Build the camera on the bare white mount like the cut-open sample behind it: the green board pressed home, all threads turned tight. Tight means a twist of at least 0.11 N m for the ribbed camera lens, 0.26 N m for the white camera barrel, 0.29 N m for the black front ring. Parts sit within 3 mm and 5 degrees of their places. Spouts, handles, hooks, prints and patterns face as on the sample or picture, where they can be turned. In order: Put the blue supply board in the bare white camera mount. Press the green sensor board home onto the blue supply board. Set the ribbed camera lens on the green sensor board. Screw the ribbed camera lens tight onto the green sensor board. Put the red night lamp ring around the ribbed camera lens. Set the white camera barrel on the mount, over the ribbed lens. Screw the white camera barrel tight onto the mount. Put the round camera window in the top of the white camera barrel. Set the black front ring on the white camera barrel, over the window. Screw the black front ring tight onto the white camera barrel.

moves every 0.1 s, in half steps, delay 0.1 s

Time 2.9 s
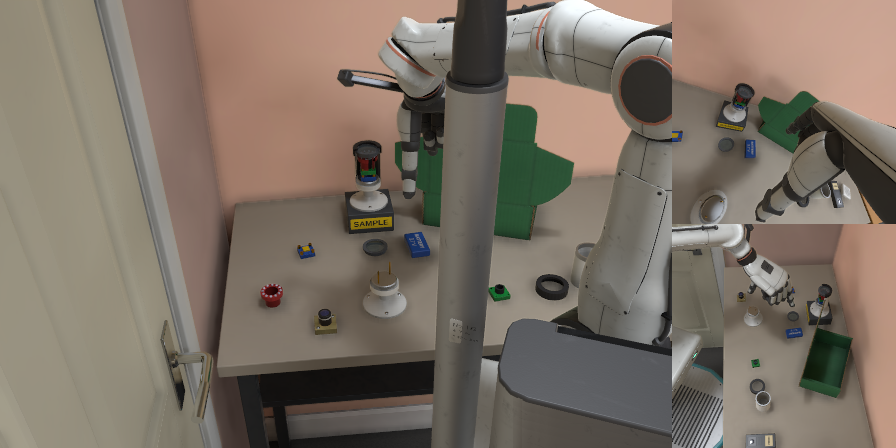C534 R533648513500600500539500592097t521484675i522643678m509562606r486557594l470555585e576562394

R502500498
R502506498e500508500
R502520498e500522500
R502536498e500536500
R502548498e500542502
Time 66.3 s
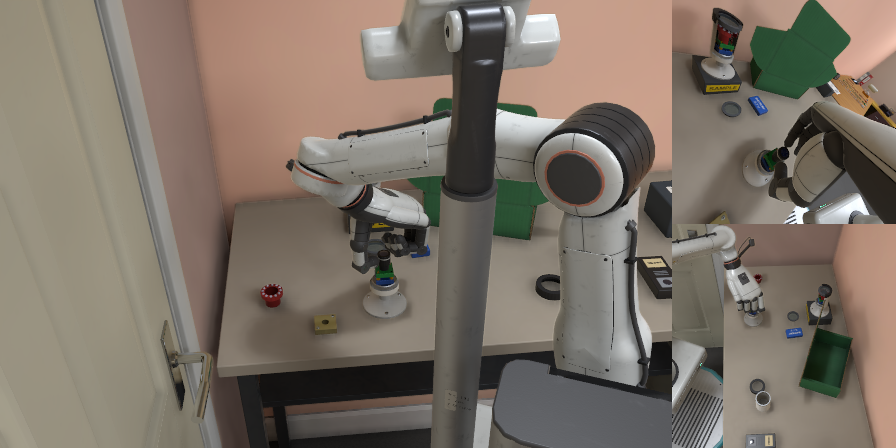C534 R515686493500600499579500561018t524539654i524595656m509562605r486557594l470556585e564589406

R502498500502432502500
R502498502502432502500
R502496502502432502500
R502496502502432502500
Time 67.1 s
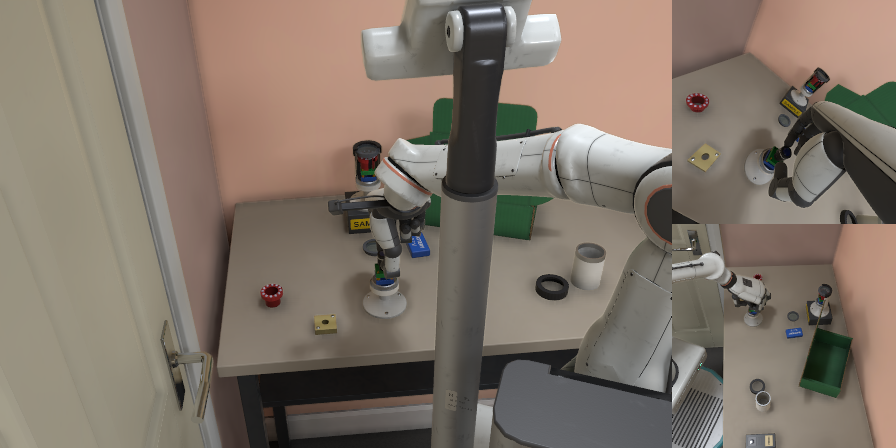C534 R515686493501600499487501599018t524539654i524595656m509562605r486557594l470556585e583589386

R502496504500446504500
R504496502500450504500
R504496502500452502500
R502496504500454502500
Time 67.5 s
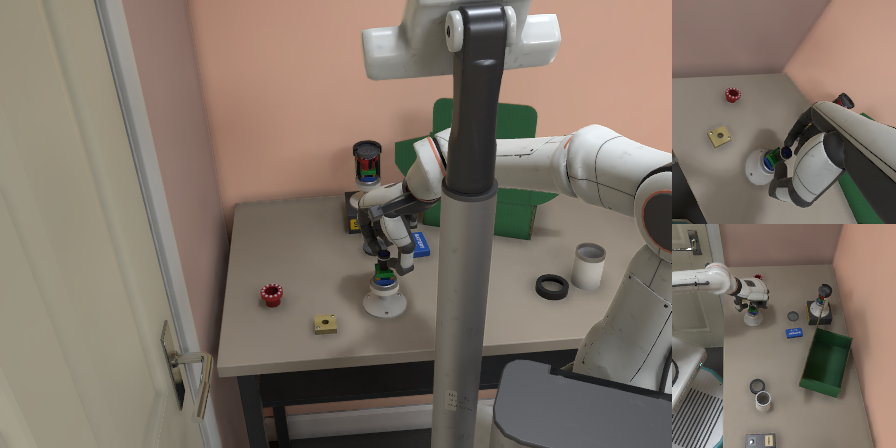C534 R515686494501600500449501586018t524539654i524595656m509562605r486557594l470556585e582589382

R500498504500450504500
R500500500498446504500
R500498500498440504500
R500498502498436502500
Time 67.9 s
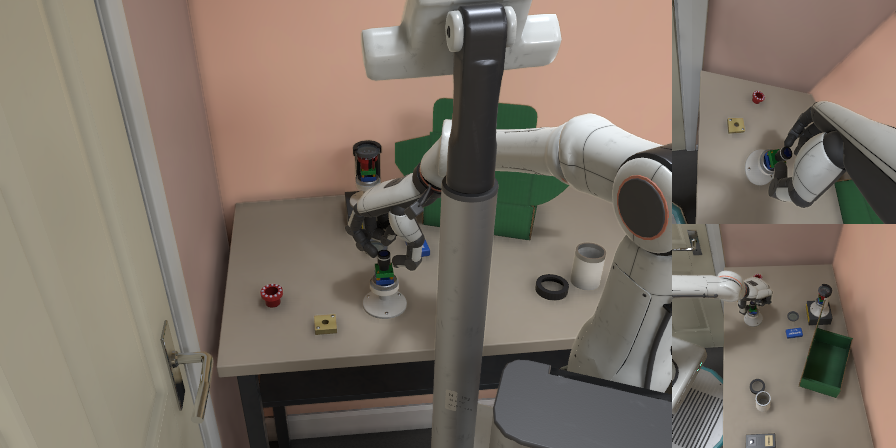C534 R514686494501600501419501559018t524539654i524595656m509562605r486557594l470556585e578589386

R500498502498434502500
R498498500498432502500
R498498500496432502500
R500500500496432502500
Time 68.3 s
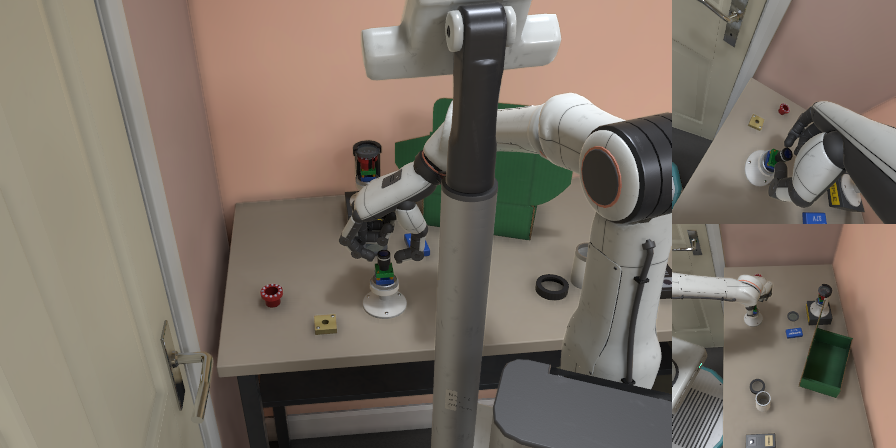C534 R514685494501600502401501512018t524539654i524595656m509562605r486557594l470556585e573588399

R500500500496432502500
R500500498496432500500
R498500498496432500500
R498498498496434500500
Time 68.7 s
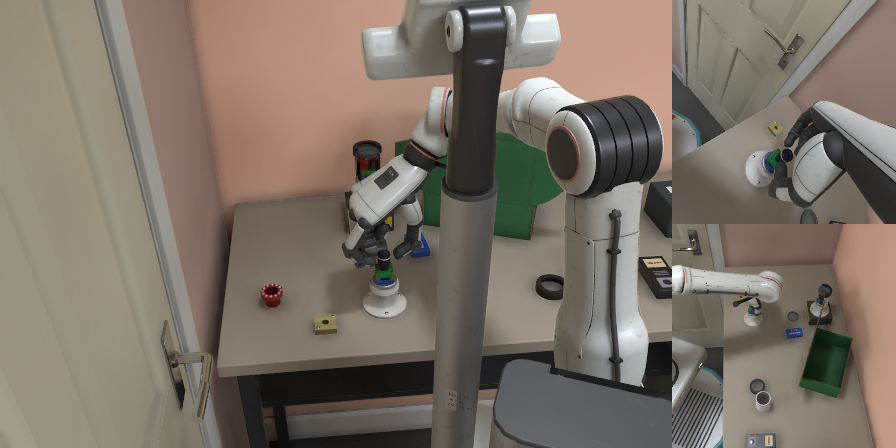C534 R513686494500600502408501461018t524539654i524595656m509562605r486557594l470556585e569590415

R500498498496440498500
R500498496496450498500
R500500498496468498500
R500498498496488500500
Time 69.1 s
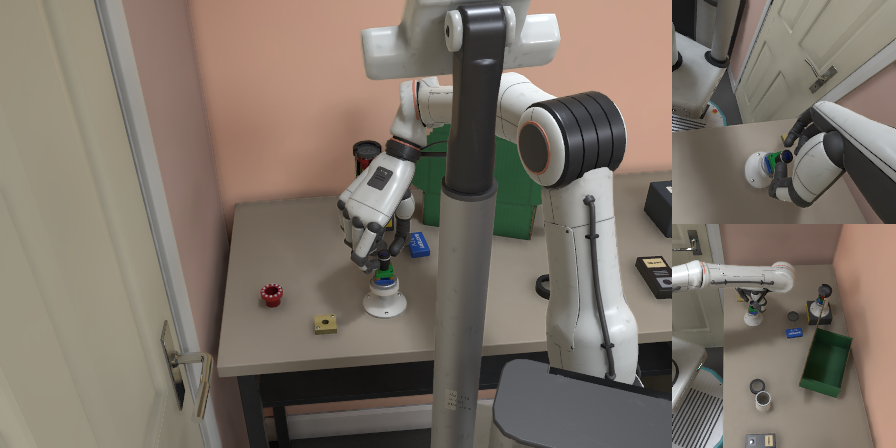C534 R513685494499600502432501427018t524539654i524595656m509562605r486557594l470556585e564593426

hold
R502498498
hold
Rt500504500i500496500
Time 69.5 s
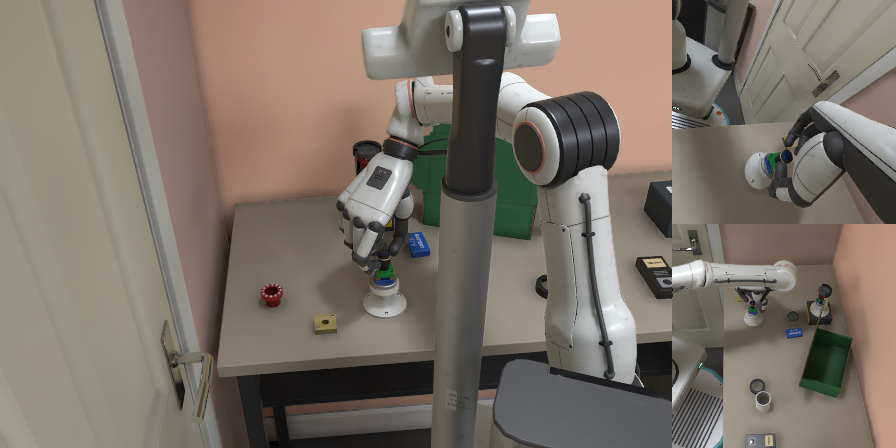C534 R513686494499600500434500425018t524539654i524595656m509562605r486557594l470556585e563594428

R500498498500502498500
R500498500500504498500t500504500i500496500
R502498500500506500500i501495500
R502498498t500497500
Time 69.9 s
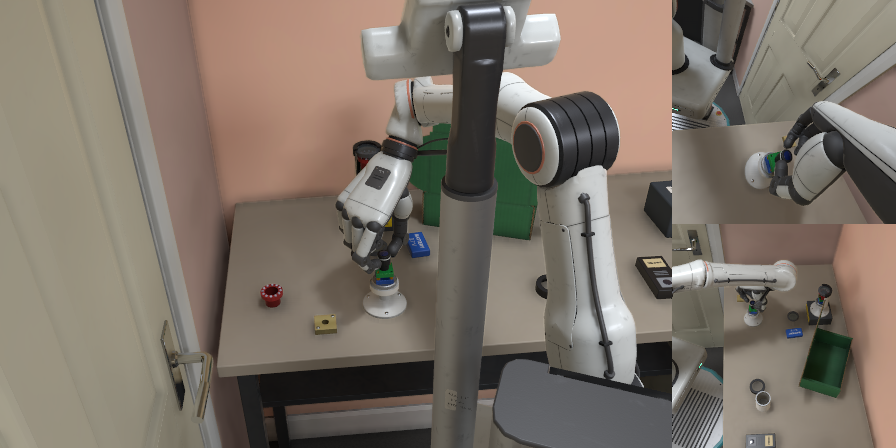C534 R513686494500600500432500426012t524543655i524591656m509562605r486557594l470556585e563594428

R502498498500504500500i501495500
R500498498500506500500i500495500
Ri500495500
R502498498500514500500i500495500
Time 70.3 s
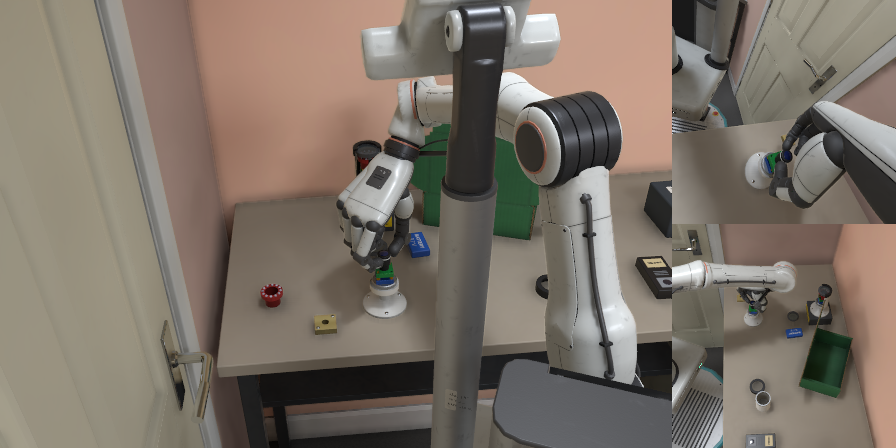C534 R513686494500600500429500429012t524540654i525586657m509562605r486557594l470556585e563594428

R502498500500530500500t500503500i500499500
R504498500502550500500t501507499i501496498m500500499r500500499l500500499
R504498502502568500500t501513496i502491495m500500496r500500496l500500496
R504496500502580502500t502517493i503485491m500500495l501500496
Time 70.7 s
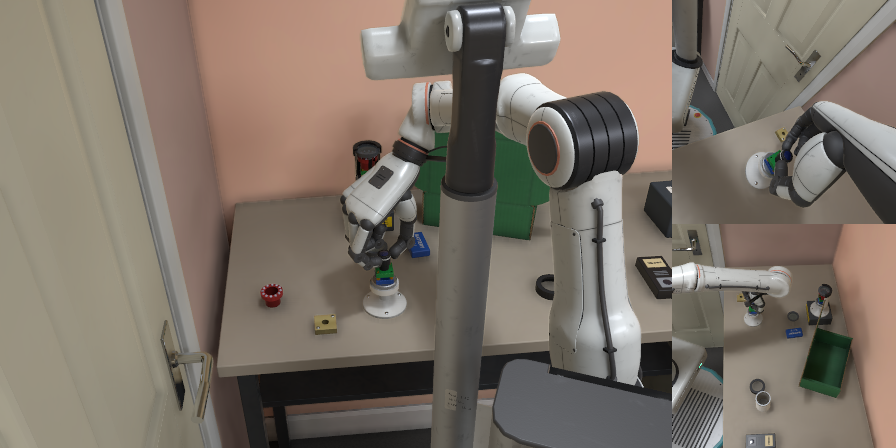C534 R513686494501600499412501452008t525544654i526584657m509562604r486557593l470556584e566592423

R506496500504590502500t501516493i503484491m500500495r500500496l501501496
R506496500504588500500t501516494i503482491m500500495r500500496l501501496
R508494500504582500500m500500496r500500496
R508494500504576500500t501516493m500500496r500501496l500501497
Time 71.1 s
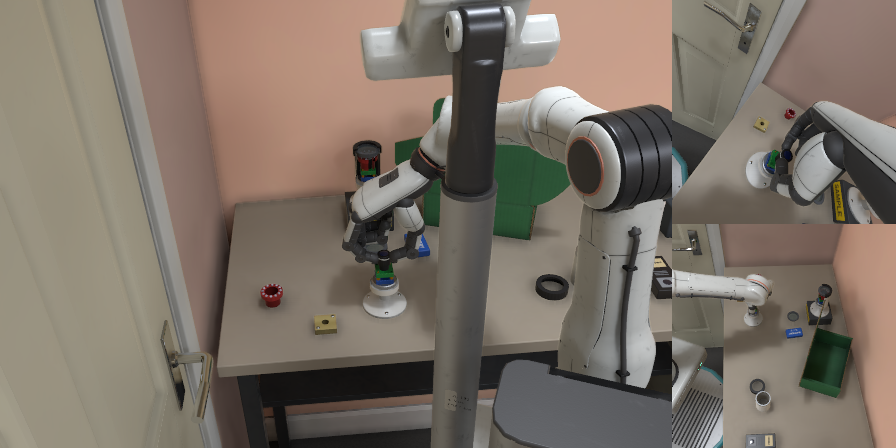C534 R513686494501600498401501514006t525546654i526584657m509562598r486557587l470557579e572588405

R508496500504566500500m500500496r500501496l500501497
R508496498504560500500
R508496498504552498500m500500496r499501496l500501497
R508496498504548498500
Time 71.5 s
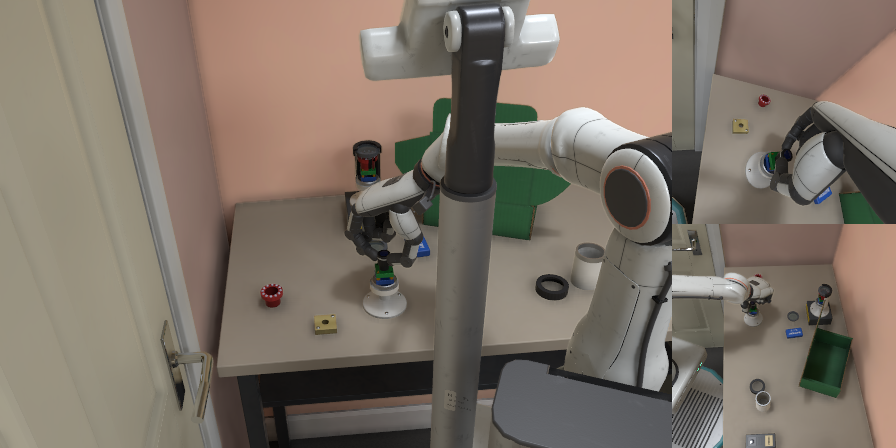C534 R513686494500600499420500560005t525547654i526585658m509562593r486558583l470558575e576588390

R508496498502544498500i503481489m500501497r499501497l500501498
R508496498502540498500
R508496498502538498500m500502498r500502499l500501499
R508496496502536500500
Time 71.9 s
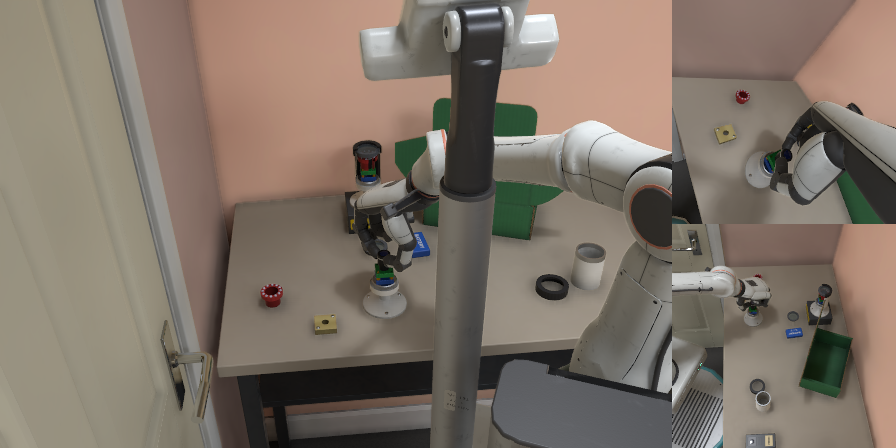C534 R513686494500600499443500582005t526547654i525585658m509563590r486559580l469559573e580589384

R508496496500538500500
R508496496500540498500t500514493r500502499
R508496496500542498500
R508494494500542498500
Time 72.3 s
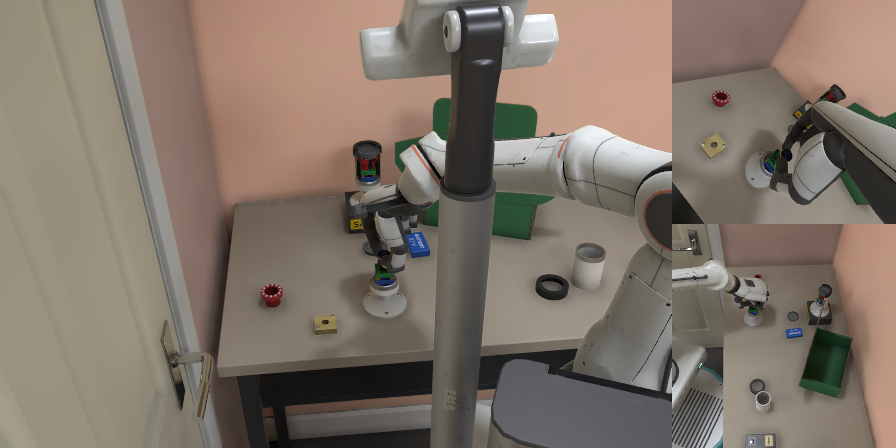C534 R514686494500600500470500595006t526547654i525585658m509564589r486561580l469560572e583589383

R508496494500548498500
R506498494500558500500
R504500494500564498500
R502500494500574496500
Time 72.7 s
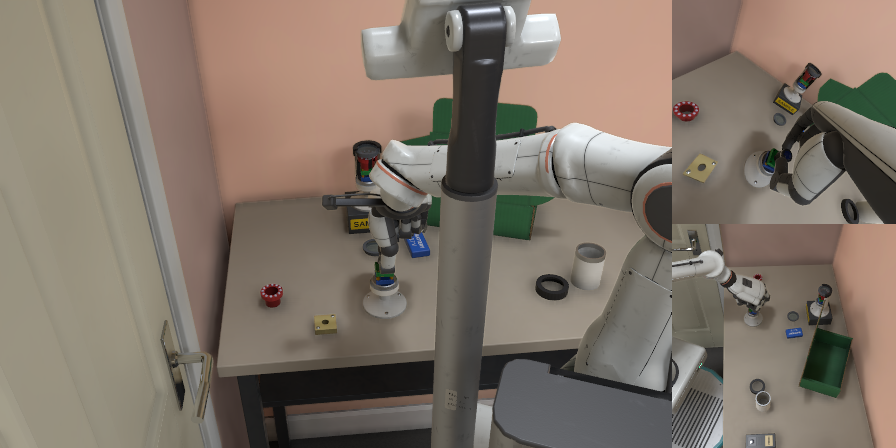C534 R515685494499600500509500600006t526547654i525585657m509564589r486561579l469560572e583589387

R502500492500586498500
R502500492498590498500
R502500494498592498500
R500502494498592498500
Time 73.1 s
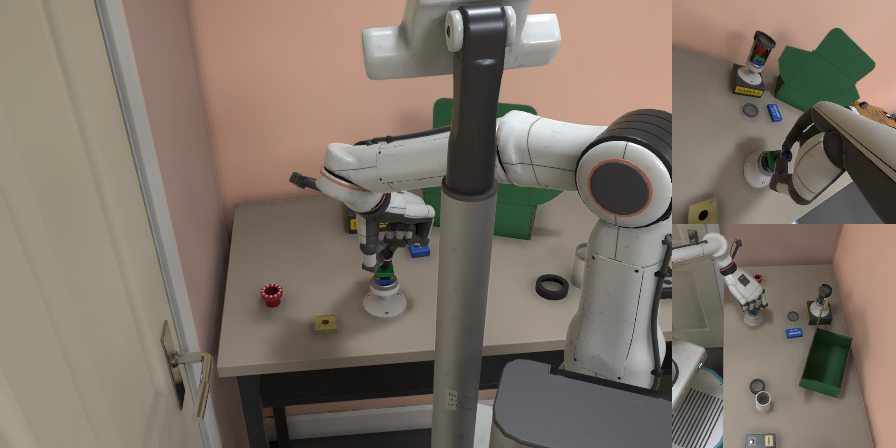C534 R515685494499600501567500574006t526547654i525585657m509564589r486561579l469560572e572588399

R500502492496594498500
R498502492496594498500
R498502492498592498500
R498504492498592498500
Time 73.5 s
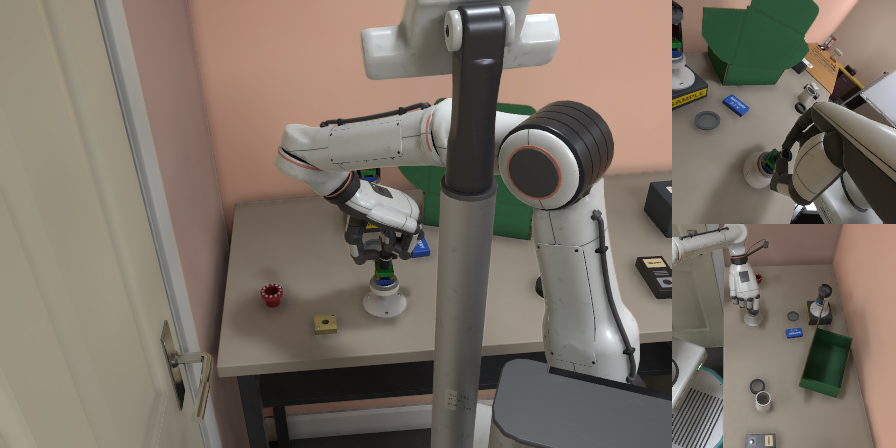C534 R515685493499600501599501513006t525546654i525585657m509564589r486561579l469560572e556591414

R498504492498594500500
R498504492498594500500
R498504494498594500500
R498504494498588500500
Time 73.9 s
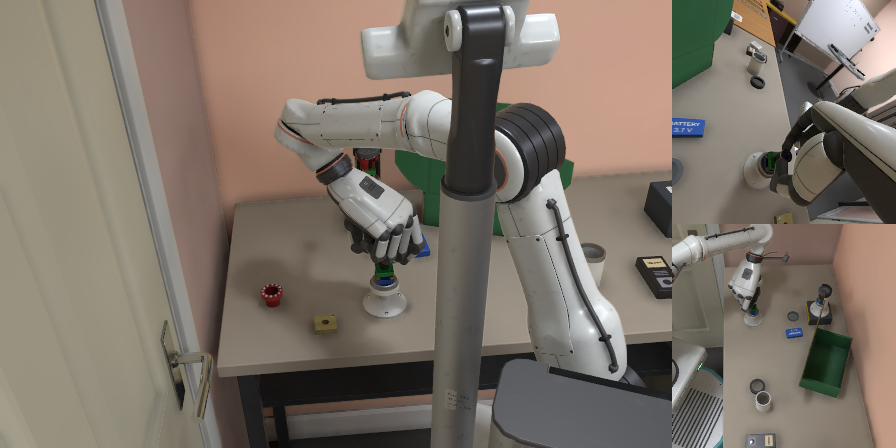C534 R514685493500600501584501445007t525545654i525583657m509564589r486561579l469560572e548597428

R500504496498584500500
R500502496498572500500
R500502496500554502500
R500502496500532502500
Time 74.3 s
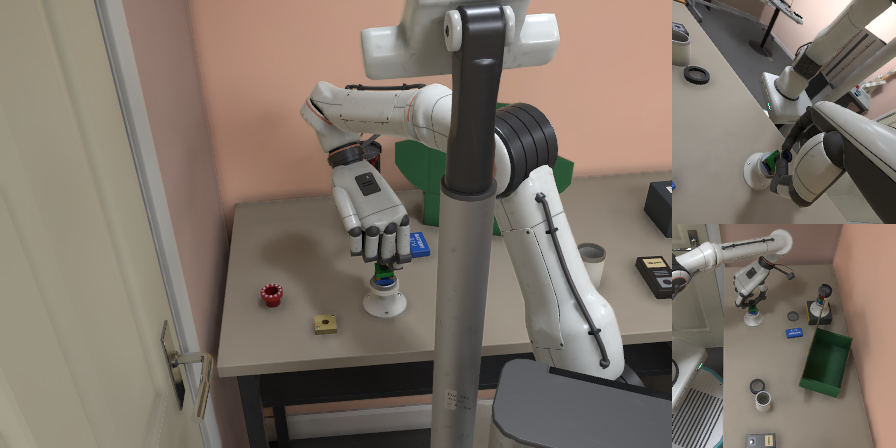C534 R513685493501600500540500408007t525544654i525583656m509564589r486561579l469560572e548601436

hold
hold
R502498498500500500500
hold
hold
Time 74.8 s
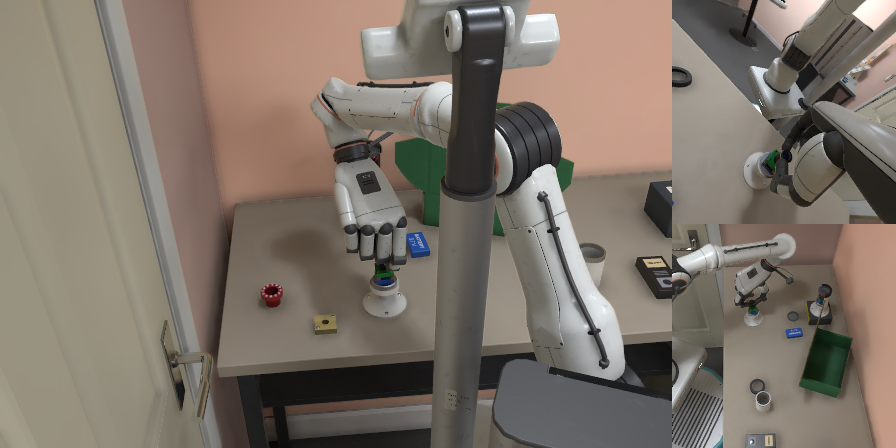C534 R513685493500600500531500405007t525545654i525583657m509564589r486561579l469560572e550601437

hold
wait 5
R502500496500498500500t500510496i502489494
R502502496500496500500t500502499i500498499
R502500496500494500500t500499500i500501500
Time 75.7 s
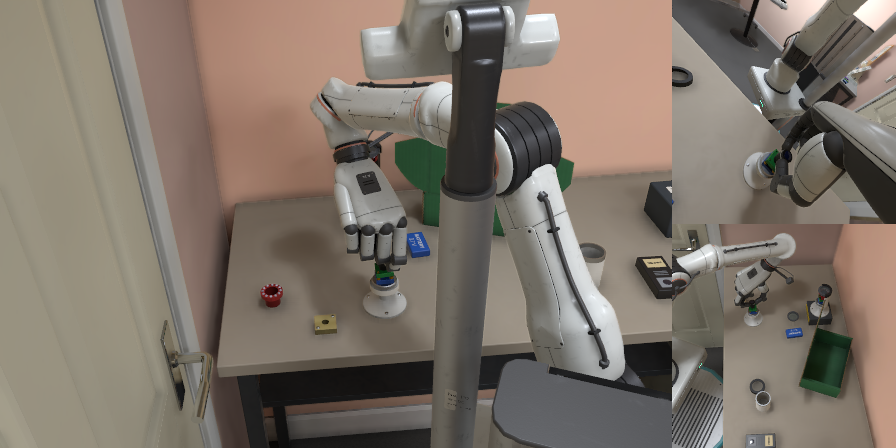C534 R513685493500600500532500405008t524544654i525583657m509564589r486561579l469560572e550601437

R502500496500494500500t500498500i500502500
R500500496500496500500t500498500i500502500
R500500496500494500500t500497500i500503500
R502500498500480500500t500493501i499509500m500499505r500498503l501498503
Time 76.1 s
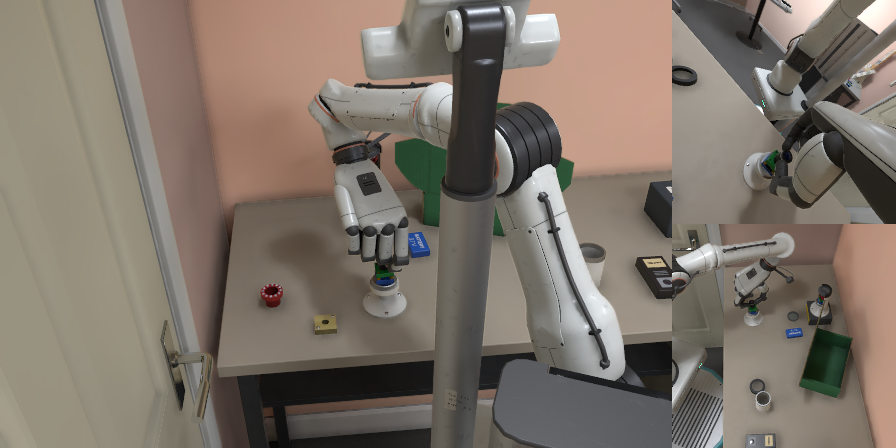C534 R513685493500600500536500407011t525542654i525585657m509564589r486561579l469560572e549601437

R502498498500462500500t499492501i499509500m500498510r500499505l500498504
R502498496500442500500t499496501m500498512r500497510l501497508
R502498496500426498500t499501500m500499510l500499505
R502498496500414498500t500504500m500500507r499500505
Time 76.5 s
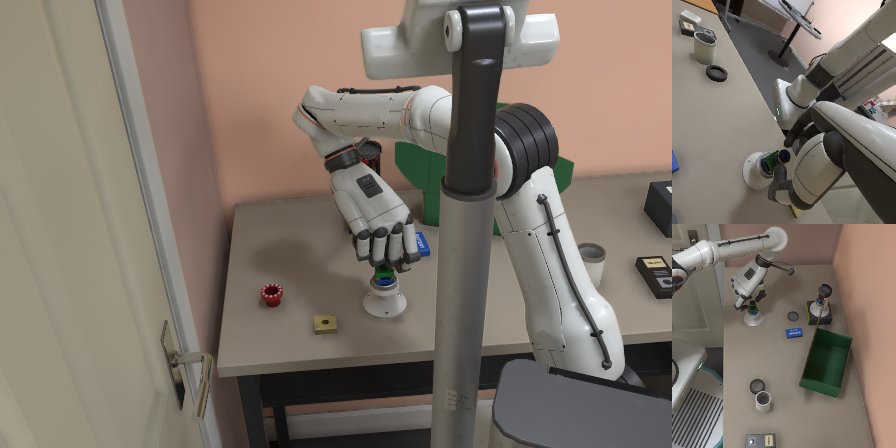C534 R514686492499600500565500424021t524535655i524594657m509562600r486559587l469557579e548600434

R504498498500408498500r500500503l501500502
R504498498500406498500r500500503l501500502
R504496500500406500500m500500501l501500502
R504496500502408500500r500499502l500500502
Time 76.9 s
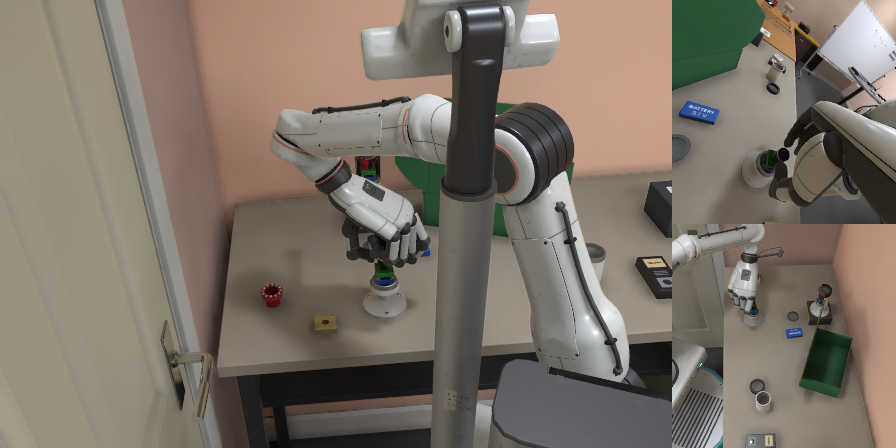C534 R514686492500600499599500483018t524539655i524594657m509562605r486558592l469557582e549595424

R504496500502408500500r500499502
R502496500502406500500l500499502
R502496500502408500500l501499501
R502496502502410500500l501499501
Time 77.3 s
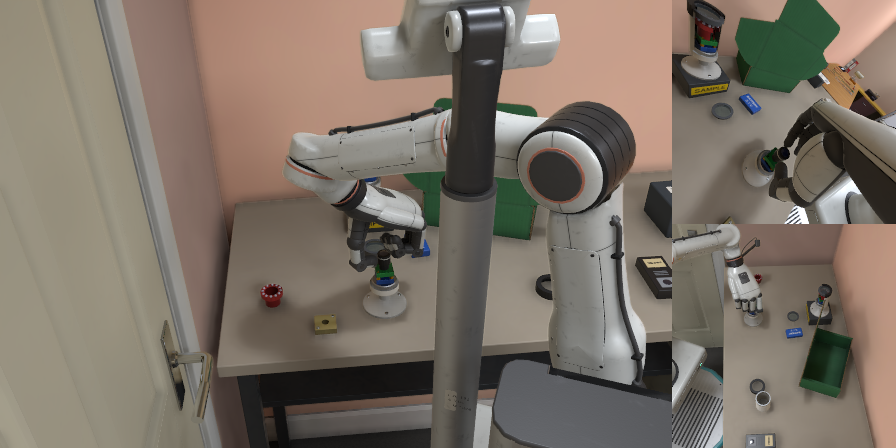C534 R515686493500600499586500551018t524539655i524594657m509561605r486557594l469556584e560590410

R502496502502408502500
R502496502500406502500
R504496500502410502500
R502496500502420504500
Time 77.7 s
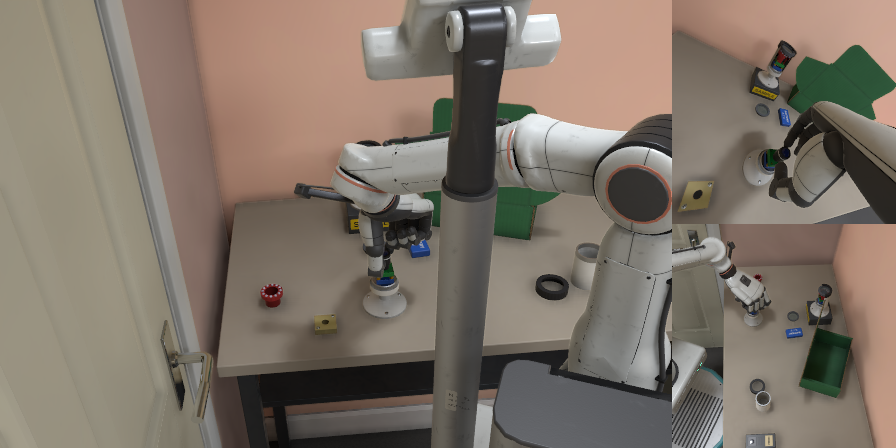C534 R515686494502600499532501595018t524539655i524594657m509561605r486557594l470555584e576588396

R502498500502434504500
R502498502502440504500
R502496502502448504500
R502496502502456504500
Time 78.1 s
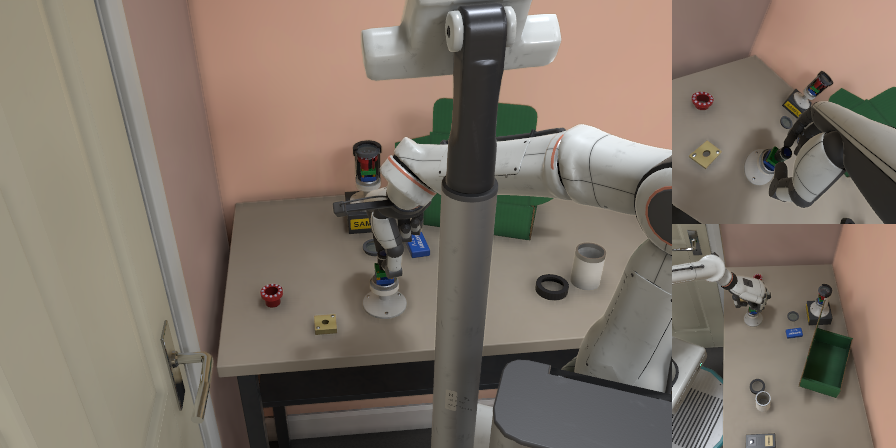C534 R515686494501600499482501598018t524539655i524595657m509561605r486557594l470555584e583589385

R502496502500460502500
R502498502500462502500
R502498502500464504500
R502498502500464504500
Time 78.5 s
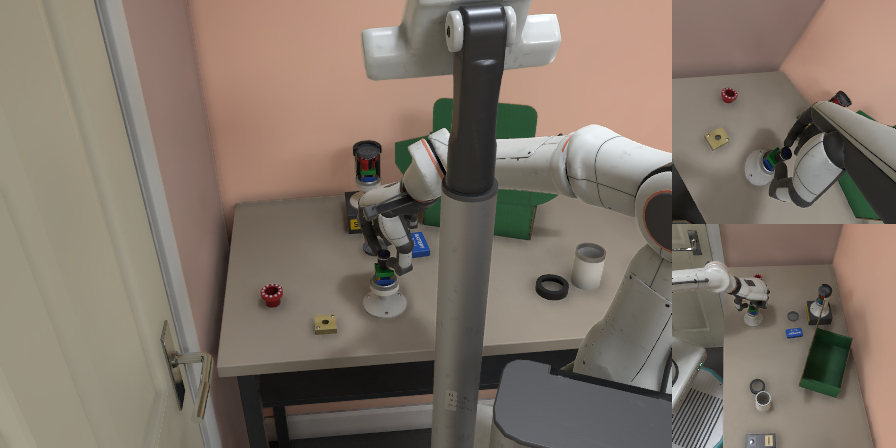C534 R514686494501600500453501588018t524539655i524595657m509561605r486557594l470555584e582589383

R502496502500464502500
R502498502500462502500
R502500500498460502500
R500498502498458502500
